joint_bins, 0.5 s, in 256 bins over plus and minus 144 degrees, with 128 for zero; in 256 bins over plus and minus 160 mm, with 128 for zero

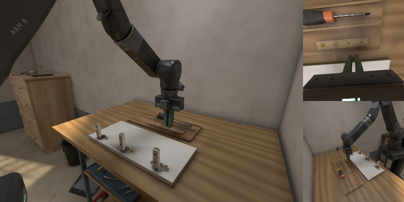R joints -11 53 72 0 54 -3, 644 46 859, 0 0 -100, 24 -97 0, 8. Torso joints 455. Base. Camera 248 -323 1120, 61 74 -28, 77 -64 -1

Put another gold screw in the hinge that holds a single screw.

132 120 145 128 119 124 0 128 128 128 128
